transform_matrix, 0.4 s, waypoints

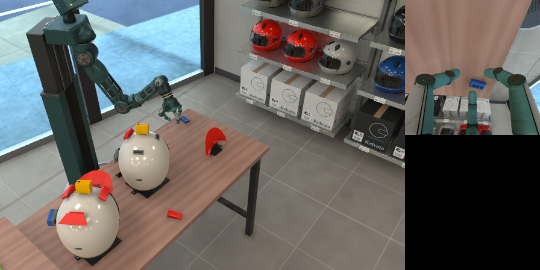R 514 53 88, 12 21 -97, -58 81 10, 53, tips 0 -35 152, 30 18 153, -30 17 152. Base. Camera 998 -1718 1424, -14 77 -62, 99 17 -1
matrix: -0.802 -0.584 0.123 0.514 -0.554 0.805 0.213 0.053 -0.224 0.103 -0.969 0.088; gripper: 0.053; thumb: 0.000 -0.035 0.152; index: 0.030 0.018 0.153; middle: -0.030 0.017 0.152
base: 0.000 0.000 0.000

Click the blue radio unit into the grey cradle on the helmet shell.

matrix: -0.714 -0.700 0.010 0.552 -0.700 0.714 0.025 0.140 -0.025 0.011 -1.000 0.070; index: 0.031 0.017 0.153; middle: -0.030 0.017 0.151
